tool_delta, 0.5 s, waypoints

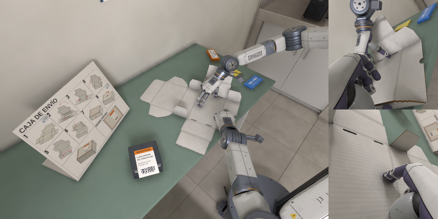R 236 750 735, -5 100 0, -82 -4 -56, 96, tips 15 -15 122, 23 106 124, 6 107 125, -10 40 66, -21 39 59. L 270 706 537, 4 91 42, -8 42 -90, 28, tips 16 -17 107, 16 -77 108, 6 -44 74, -10 -40 66, -21 -39 60. Base. Camera 764, 0 75 66, 100 0 0

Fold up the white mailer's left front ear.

R502494524503503499496t501523505i500499500m500479502r500500500l501500500 L515457531496500499499t500500500i500500500m500500500r500500500l500500500
